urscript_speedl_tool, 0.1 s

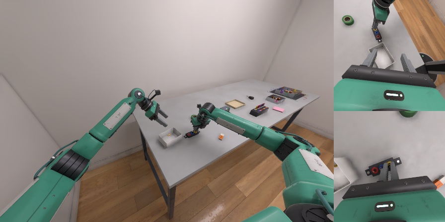R 207 536 596, -10 94 31, 96 1 28, 8. L -8 390 506, 70 71 -3, -4 0 -100, 70. Camera 578, 0 54 84, 100 0 0

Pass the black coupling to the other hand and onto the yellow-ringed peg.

speedl(in_tool([-0.006, 0.001, 0.022, 0.00, 0.00, 0.00]), a=5) # right
rq_move(255) # right
speedl(in_tool([0.000, 0.000, 0.000, 0.00, 0.00, 0.00]), a=5) # left
rq_move(92) # left
